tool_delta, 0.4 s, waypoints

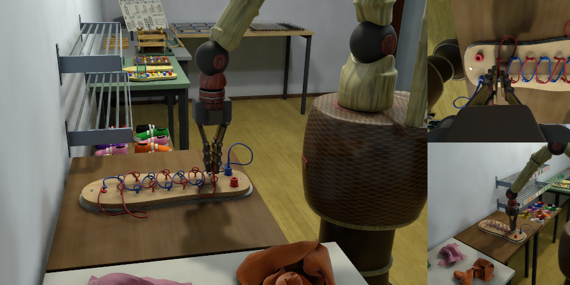R -1 487 1073, 0 100 0, -97 0 -23, 5. Camera 556, 0 37 93, 100 -1 0

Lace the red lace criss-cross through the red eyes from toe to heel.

R457511490500500512496
